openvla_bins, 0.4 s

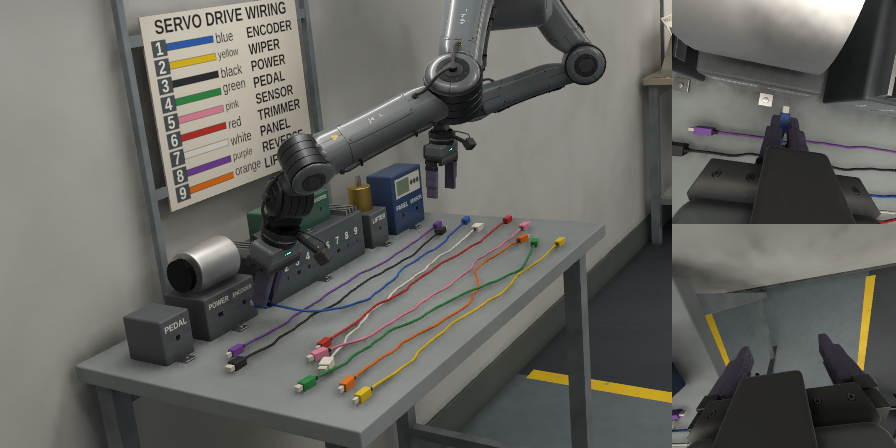R 276 -93 2340, 3 95 31, 54 -27 79, 94. L -129 130 1606, -24 84 48, 56 -28 78, 13. Base. Camera 1411, -11 -96 -27

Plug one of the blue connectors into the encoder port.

128 128 128 128 128 128 255 120 128 131 128 128 128 1 128 128 128
